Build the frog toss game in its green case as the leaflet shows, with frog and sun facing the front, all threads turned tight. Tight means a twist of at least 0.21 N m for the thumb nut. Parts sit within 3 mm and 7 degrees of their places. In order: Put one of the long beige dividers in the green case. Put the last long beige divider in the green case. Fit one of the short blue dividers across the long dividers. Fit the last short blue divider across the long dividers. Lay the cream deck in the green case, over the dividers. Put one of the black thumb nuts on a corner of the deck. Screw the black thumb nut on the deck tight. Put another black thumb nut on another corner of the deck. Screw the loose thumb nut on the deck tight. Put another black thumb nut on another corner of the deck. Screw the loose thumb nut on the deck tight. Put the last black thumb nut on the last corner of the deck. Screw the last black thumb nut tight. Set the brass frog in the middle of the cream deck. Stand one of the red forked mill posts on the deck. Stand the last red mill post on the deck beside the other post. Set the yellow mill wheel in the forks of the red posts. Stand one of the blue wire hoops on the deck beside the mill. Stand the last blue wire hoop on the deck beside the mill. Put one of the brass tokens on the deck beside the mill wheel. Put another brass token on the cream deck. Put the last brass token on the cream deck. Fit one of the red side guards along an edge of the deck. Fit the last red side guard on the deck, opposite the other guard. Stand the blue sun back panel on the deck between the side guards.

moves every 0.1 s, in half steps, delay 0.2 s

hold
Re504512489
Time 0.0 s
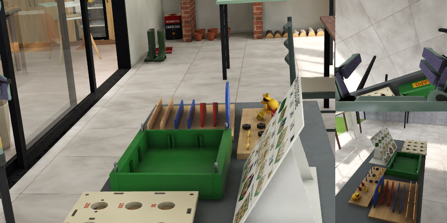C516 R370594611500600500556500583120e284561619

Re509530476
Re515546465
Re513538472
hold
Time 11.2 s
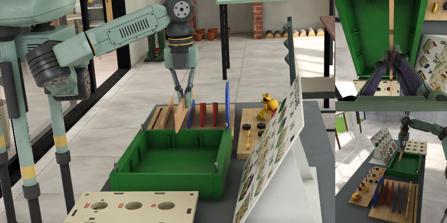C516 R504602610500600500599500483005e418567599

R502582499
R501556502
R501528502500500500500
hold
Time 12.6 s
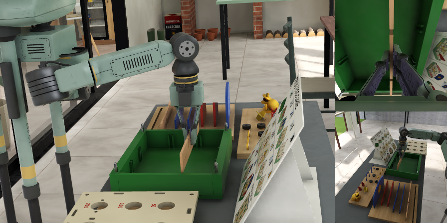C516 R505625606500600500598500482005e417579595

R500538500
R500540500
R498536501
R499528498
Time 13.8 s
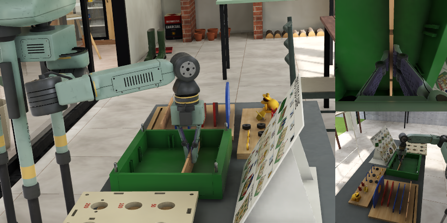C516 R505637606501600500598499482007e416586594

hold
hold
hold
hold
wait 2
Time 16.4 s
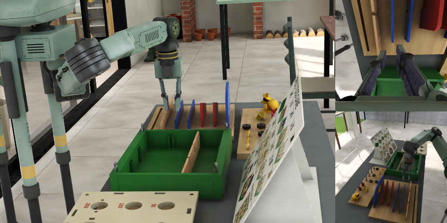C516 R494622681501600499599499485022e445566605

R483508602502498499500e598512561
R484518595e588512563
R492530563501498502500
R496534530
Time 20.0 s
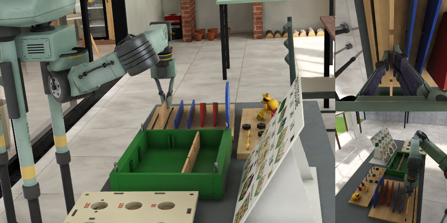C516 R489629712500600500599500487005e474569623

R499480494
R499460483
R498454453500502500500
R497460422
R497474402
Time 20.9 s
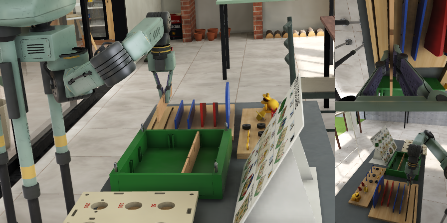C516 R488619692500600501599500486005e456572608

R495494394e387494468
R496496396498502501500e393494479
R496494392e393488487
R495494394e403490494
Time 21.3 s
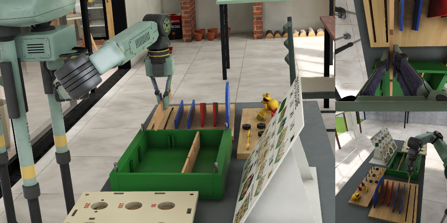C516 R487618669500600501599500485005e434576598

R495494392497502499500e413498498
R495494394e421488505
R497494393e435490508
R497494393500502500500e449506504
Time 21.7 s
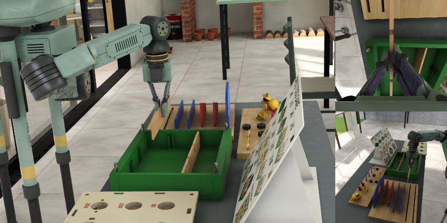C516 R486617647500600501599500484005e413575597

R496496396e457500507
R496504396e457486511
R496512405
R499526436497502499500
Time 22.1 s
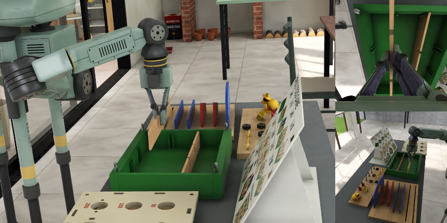C516 R485616627500600501599500483005e401574598

R500534467
R500524491
hold
R500500500
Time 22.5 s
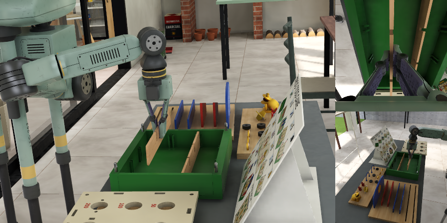C516 R485620610500600501598500482005e396576598

hold
R501500502
R501508502498500501500
R501516502
R500518500
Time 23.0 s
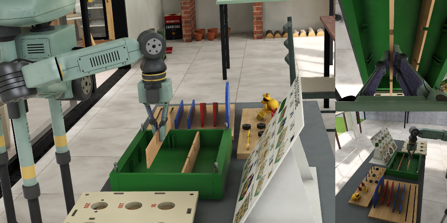C516 R485622610500600500598500482005e396576598

R500518500
R500520500
R500524500
R500532500
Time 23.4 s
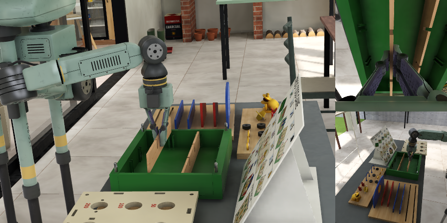C516 R485626610500600499598500482005e396578598

R500538500
R500540500
R500536500
R499528498
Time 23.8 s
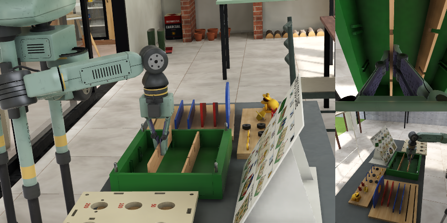C516 R485633610500600499598500482005e396581597

R501520497
hold
hold
R500508500498500501512
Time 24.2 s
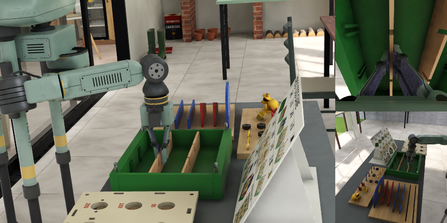C516 R485638609500600500598500482005e396584597

hold
hold
R500498500
hold
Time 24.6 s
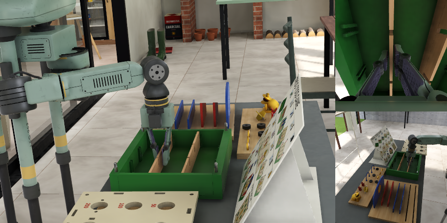C516 R485639609500600499598500482016e396584597

hold
hold
hold
hold
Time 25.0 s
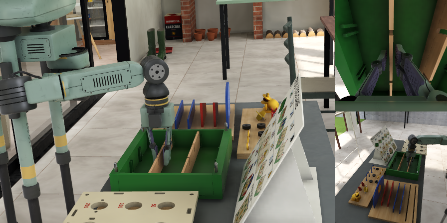C516 R485639609500600499598500482018e396584597

hold
hold
hold
hold
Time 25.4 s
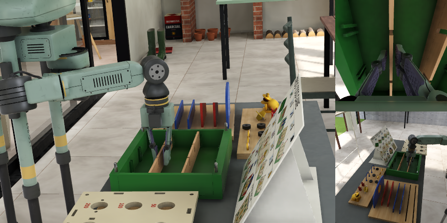C516 R485638609500600499598500482018e396584597

R500478500
R502452504500500500504
R504434522
R507430545
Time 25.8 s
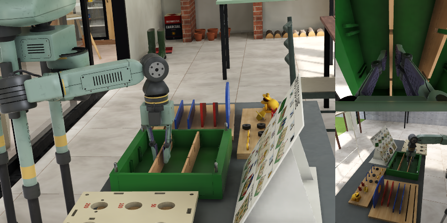C516 R485636609500600499598500482018e396583597

R510450575500498500500
R513478595
R516494607
R516498607503498501500
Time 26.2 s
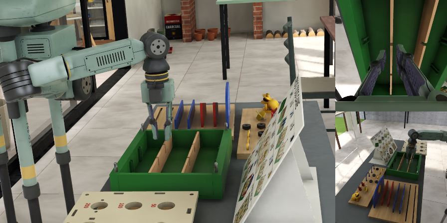C516 R486624621500600499599500483022e399576598

R515498610
R516498612e568466509
R516498612e576468511
R516498612502498499500e591498507
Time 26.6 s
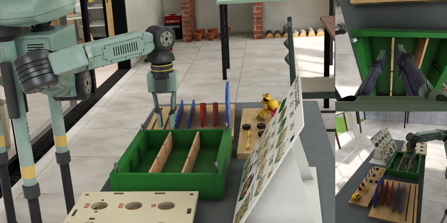C516 R490623644500600499599500484022e411570598

R516498607e597504510
R516498607e605506518
R517498609502498499500e611506526
R516498607e603494538
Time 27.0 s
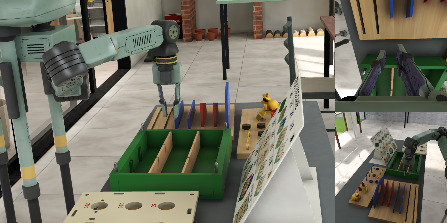C516 R493622667500600499599500485022e429567600

R516498607e605496546
R515498610e611504555
R517508604503498501500e600500560
R516516596e592510561
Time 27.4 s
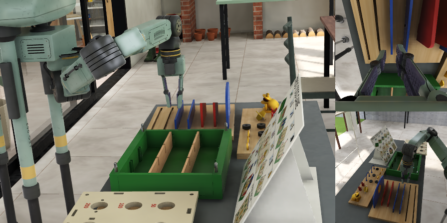C516 R496622690500600499599500486022e452566609

R509530567502498499500e569532541
R504536533e541540518
R502526508
R501510502
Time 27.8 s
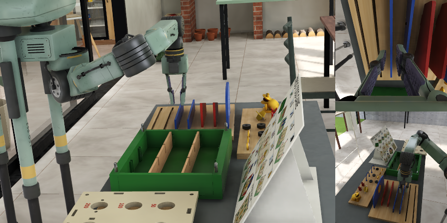C516 R499626707500600499599500487022e472569621

hold
hold
R500520500
R500538500
R500542500
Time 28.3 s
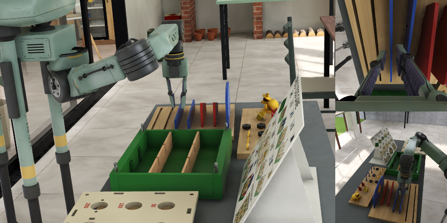C516 R499628708500600500599500487022e474572621

R500530500
R500516500
R500506500
hold
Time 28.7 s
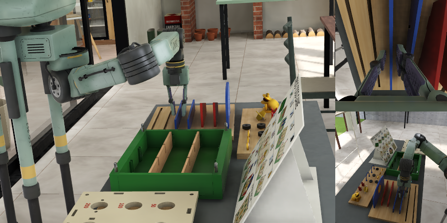C516 R499635708500600500599500487022e475575621

R500500500500500500478
hold
hold
hold
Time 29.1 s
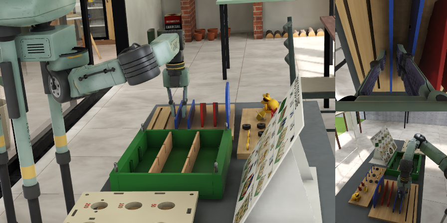C516 R499637708500600500599500487021e475575620

hold
hold
hold
hold
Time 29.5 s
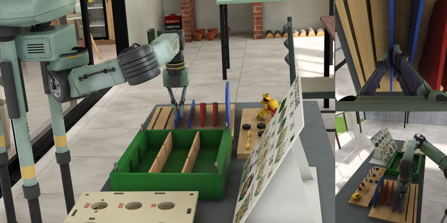C516 R499637708500600500599500487005e475575620

hold
hold
R500480500
R500462500
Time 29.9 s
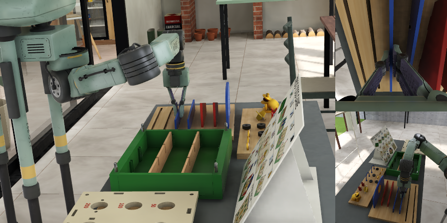C516 R499637708500600500599500487005e475575620

R500452500
R500456500
R500472500
hold
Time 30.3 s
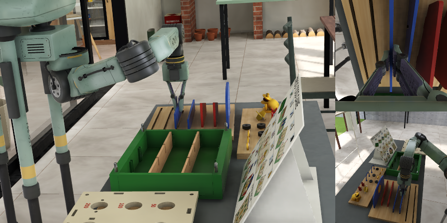C516 R499630708500600500599500487005e474572621

hold
R500500500
R498498496
R498492481500508500500
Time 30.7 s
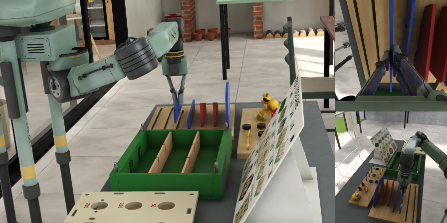C516 R499627708500600500599500487005e473571621

R498484461500516500500
R498474437500526500500
R496468420500534500500
R496464409500538500500
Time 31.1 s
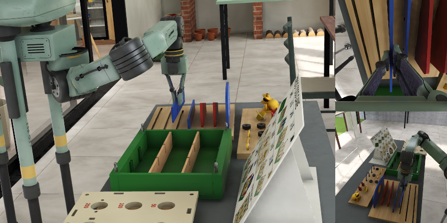C516 R499624702500600500598500480005e470570618

R496462409498538501500
R496462409498538501500
R496464409498538501500
R496464409500538500500
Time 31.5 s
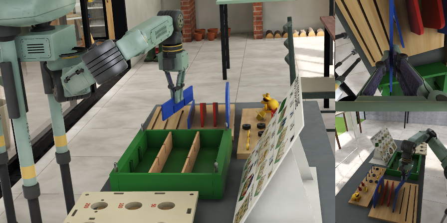C516 R498617684500600500589500454005e453569608

R496464409500538500500
R495462408498536501500
R495462403499532503500
R495464399498534501500
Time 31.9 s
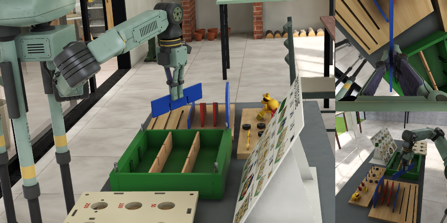C516 R497609664501600501572500431005e436568602

R494470401500536500500
R495476408498536501500
R497482411498538501500
R498492424498538501500
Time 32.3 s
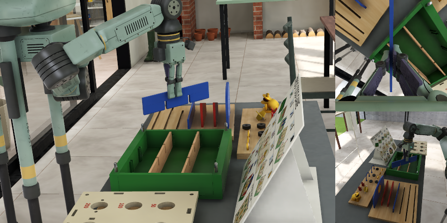C516 R496602643500600501552501415005e423568599

R496502434500538500500
R497510446499536498500
R498518457497536499500
R499528465498538501500
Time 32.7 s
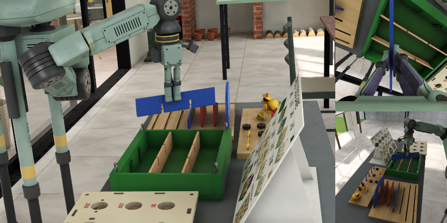C516 R495601628500600501527501404005e414567599

R500536476500538500500
R500550487500538500500
R499562494499536498500
R500560500499526498500
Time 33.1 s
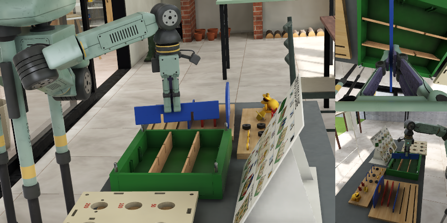C516 R495607621500600500500500400005e410568599

R500548500500516500500
R500526500
R500508500500502500500
hold
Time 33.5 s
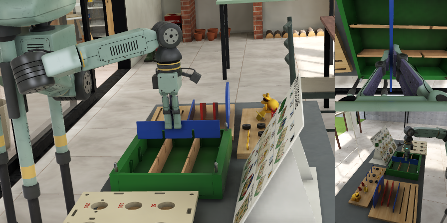C516 R495619621500600500482500402005e408571598

hold
R500500500
R500502500
R500508500
R500516500
R498522501
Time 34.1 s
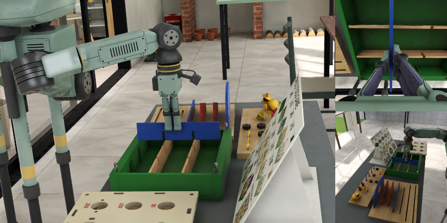C516 R495619621500600500482500402005e408571598

R498524501
R499526498
R501530497
R499528498
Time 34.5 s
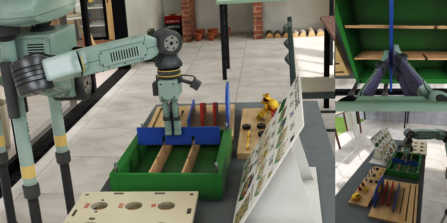C516 R494623621500600500482500402005e408573597

R500526500
R500528500
R500532500
R500530500
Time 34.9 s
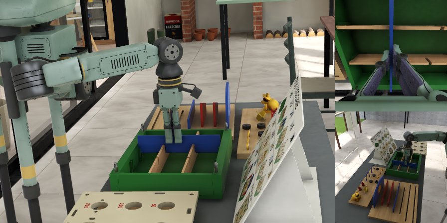C516 R494629620500600500482500402005e408576597

R500522500
R500512500
hold
hold
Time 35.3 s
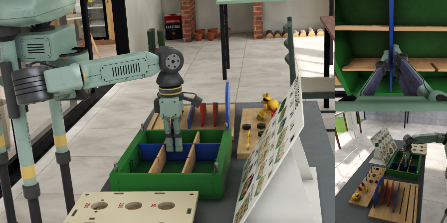C516 R494635620500600500482500402005e408578596

R500506500500500500512
hold
hold
hold
